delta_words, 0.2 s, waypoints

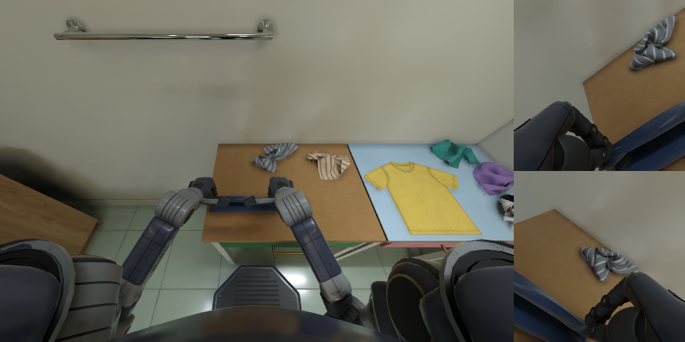R 58 568 289, -6 100 8, 0 -8 100, 0, tips 16 39 125, 25 48 125, 8 49 125, -10 43 56, -22 42 51. L -161 569 289, 5 100 8, 1 8 -100, 0, tips 16 -44 124, 25 -48 125, 8 -48 125, -10 -43 56, -22 -42 51. Base. Head 0 54. Camera 1448, 0 81 58, 100 0 0

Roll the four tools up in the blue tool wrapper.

R down 7 near 14 tipaway 1t501526489i495490496m497490494r500500500l501499501 L down 7 near 14 tipaway 1 open 1t501479491i496511496m498509494r500500500l501500500 B500500500 E499500
